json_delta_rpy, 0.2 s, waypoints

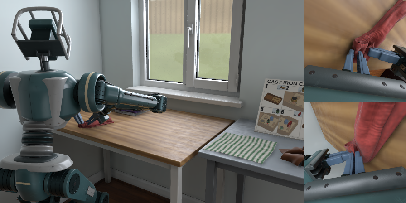R 367 -37 789, 15 77 -62, -11 -61 -79, 3. L 366 15 783, -10 -50 -86, -16 -84 51, 11. Base. Camera -1077 -688 1291, 95 18 -24, 18 -98 -1

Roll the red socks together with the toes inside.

{"right": {"position": {"x": 0.1, "y": 0.0, "z": 0.1}, "rotation": {"roll": 0.1, "pitch": 0.0, "yaw": 0.0}}, "left": {"position": {"x": -0.4, "y": -1.9, "z": -1.0}, "rotation": {"roll": -0.1, "pitch": -0.1, "yaw": 0.0}, "grip": 0.05}, "base": {"forward": 0.1, "left": -0.1, "turn_left": 0.0}}
